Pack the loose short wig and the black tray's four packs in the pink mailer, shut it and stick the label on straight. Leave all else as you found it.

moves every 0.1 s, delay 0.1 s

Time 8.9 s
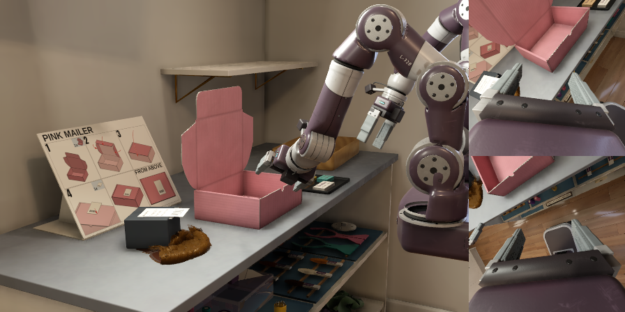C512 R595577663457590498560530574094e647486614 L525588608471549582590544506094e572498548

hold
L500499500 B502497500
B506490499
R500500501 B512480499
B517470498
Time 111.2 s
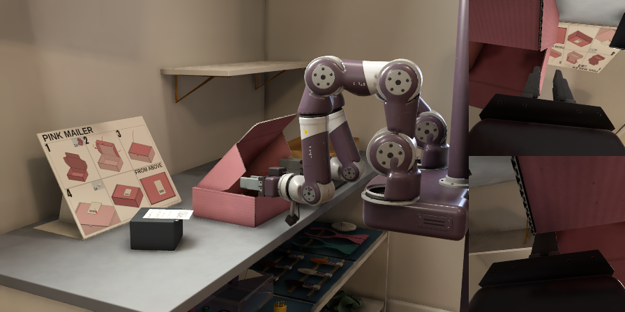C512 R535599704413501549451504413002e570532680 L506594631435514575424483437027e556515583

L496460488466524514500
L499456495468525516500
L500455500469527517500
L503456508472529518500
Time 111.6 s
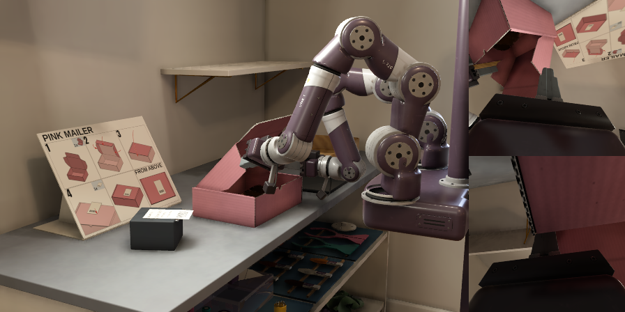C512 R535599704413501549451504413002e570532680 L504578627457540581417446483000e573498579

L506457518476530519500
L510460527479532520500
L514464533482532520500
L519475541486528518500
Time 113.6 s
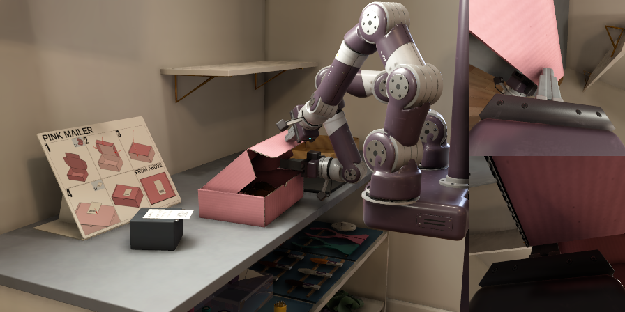C512 R535599704412499548452503412002e570533680 L538577675466551579480414546000e582496591

L489526505502493501500e484511532
L485522507501496500500e482511530
L483519508501498500500
L486513506
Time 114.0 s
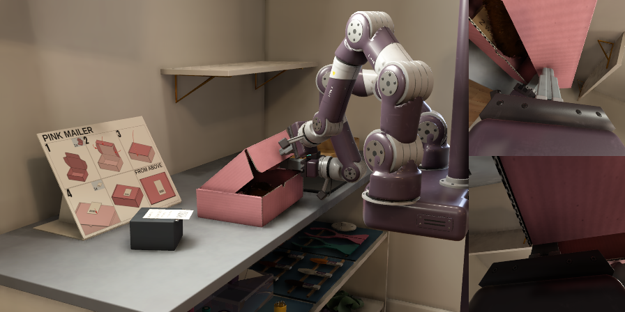C512 R535599705413501549451505413002e570531680 L533587678458547578478412541000e575501603

L492505504
L502496499
L509489495
L513482493499501500500
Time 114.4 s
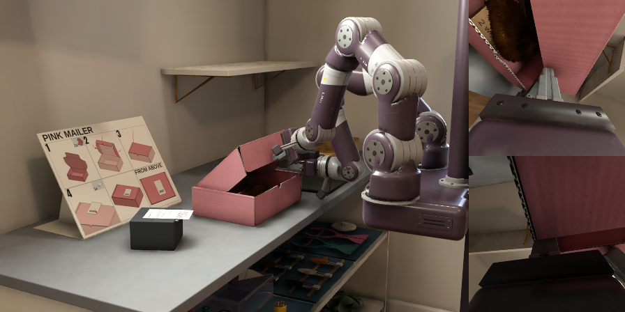C512 R535599705413502550450505413002e570531679 L531588678458547578478412541000e575501602

L514478493498503499500
L511479495498504499500
L507484497498503499500
L503491498
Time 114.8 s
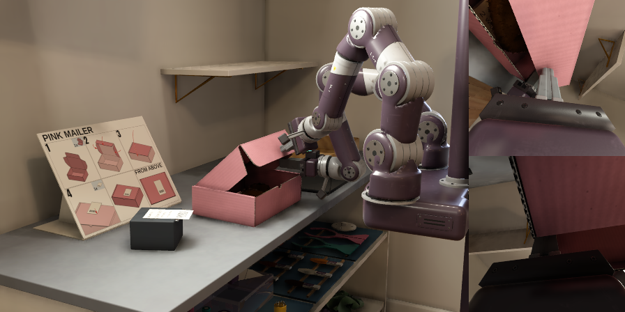C512 R535599705413501549451505413002e570531679 L536580676461549578479413544000e580496594

hold
hold
R501499499501499501526
hold
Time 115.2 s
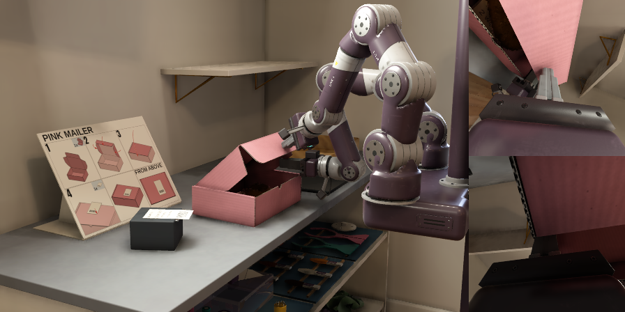C512 R535599705413501549451505413002e570531680 L536579676462550578478413545000e580495594

L501499500
R501499499
R501499499
R506499496500495501500
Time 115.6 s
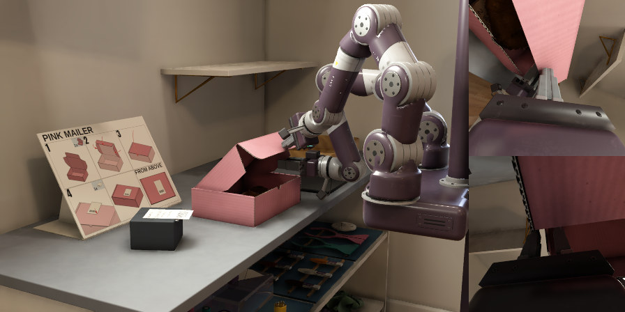C512 R535599704413500549451505413028e570532680 L536579676462550578479413545000e580495594

R512499492500489501500e513504524 Le500499500
R521497495501482496500e536494547 Le500499500
R528493500504476491500e561476565
R525486508511474485500e578454556
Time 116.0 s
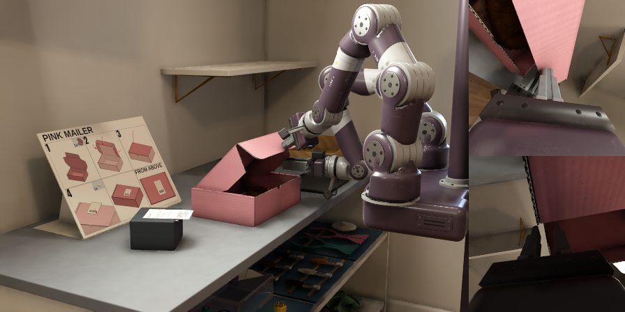C512 R541598702405504532469507405028e584529697 L536579676462550578479413545000e580495594

R517481516519474481472
R506480516525472481500
R496483511528469484500
R488484509529467487500
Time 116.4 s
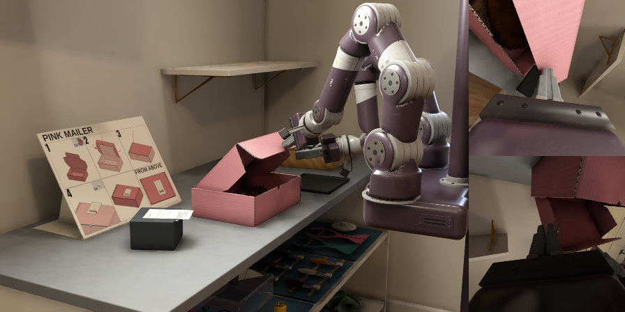C512 R546591708403523498511537408000e608507702 L537579676462550578479413545000e580495594

R486485508529466489500
R485486507529466491500
R482487506528466493500
R475489502527465497500
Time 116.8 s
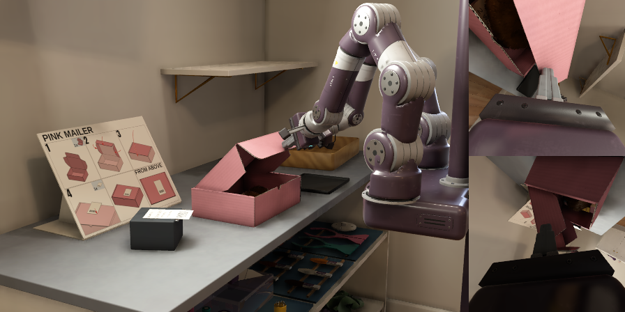C512 R540585712417545467556565448000e609502699 L537579676462550578479413545000e580495594

R469493497525464501500
R465495494524463504500
R463497493523463506500
R462500488521465507500
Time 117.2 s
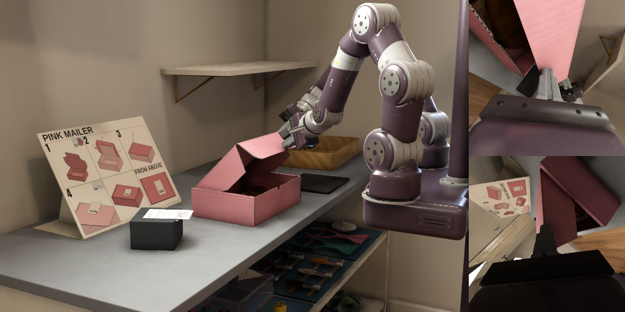C512 R527583712440561448567574509000e597508701 L537579676462550578479413545000e580495594

R462504481519468507500
R463509469515473507500
R465514459510479506500
R474513463506486505500
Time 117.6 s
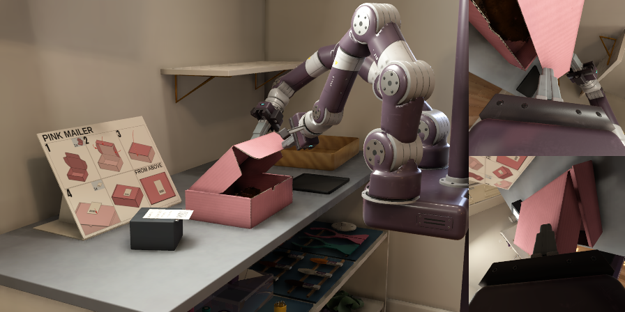C512 R510586703460571442545571554000e583517698 L537579676462550578479413545000e580495594

R484509474504492503500
R493504485501496502500
hold
hold
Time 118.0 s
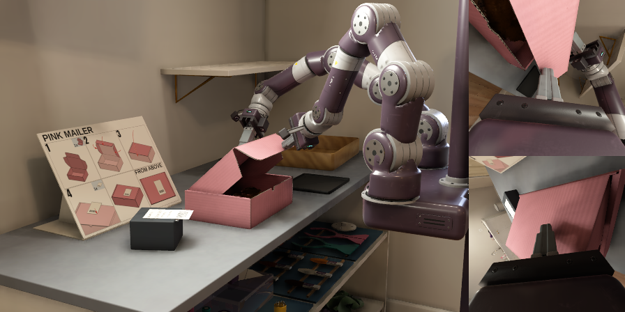C512 R504589694464572441536569563000e579519695 L537579676462550578479413545000e580495594

R501500499500501500500
hold
hold
R498502498 L498500499
